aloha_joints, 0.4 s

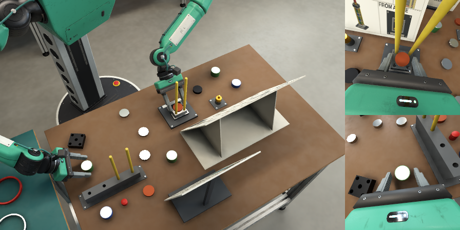R joints 50 83 -80 105 -54 33 -70, 503 -397 23, 34 62 -70, 87 -50 -1, 64. L joints 87 27 -117 113 25 -59 -85, 593 28 50, 66 -24 -71, -34 -94 0, 56. Torso joints 606. Camera 1061 -548 1080, -36 42 -83, 76 65 0
[1.521, 0.465, -2.042, 1.976, 0.428, -1.035, -1.475, 0.51, 0.877, 1.454, -1.401, 1.838, -0.943, 0.585, -1.226, 0.58, 0.606]

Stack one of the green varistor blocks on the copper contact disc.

[1.521, 0.465, -2.042, 1.976, 0.428, -1.035, -1.475, 0.51, 0.881, 1.452, -1.404, 1.840, -0.965, 0.583, -1.206, 0.21, 0.606]
